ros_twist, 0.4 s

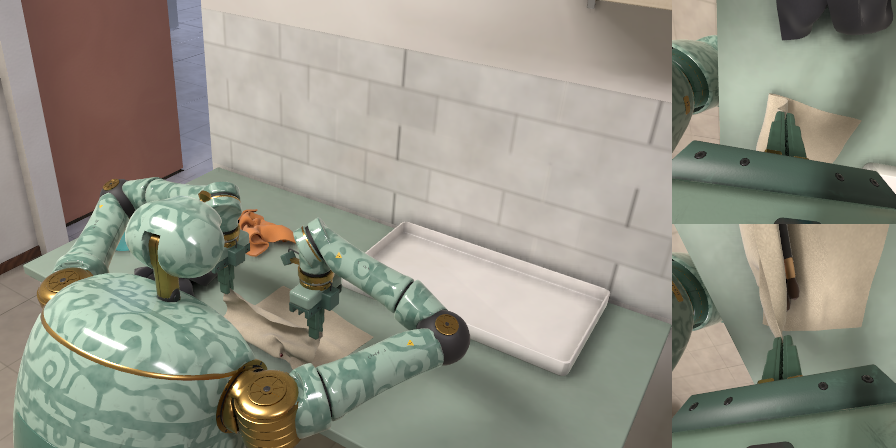R 442 -119 96, 0 0 -100, 100 0 0, 2. L 449 126 97, 0 1 -100, 100 0 0, 2. Base. Camera -439 -750 972, 72 48 -50, 57 -82 2

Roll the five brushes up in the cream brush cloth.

right_twist: {linear: {x: -0.069, y: -0.009, z: 0.024}, angular: {x: 0.00, y: 0.00, z: 0.00}}
right_gripper: {position: 0.000}
left_twist: {linear: {x: -0.072, y: -0.005, z: 0.022}, angular: {x: -0.02, y: 0.02, z: 0.00}}
left_gripper: {position: 0.001}
cmd_vel: {linear: {x: 0.000, y: 0.000}, angular: {z: 0.000}}
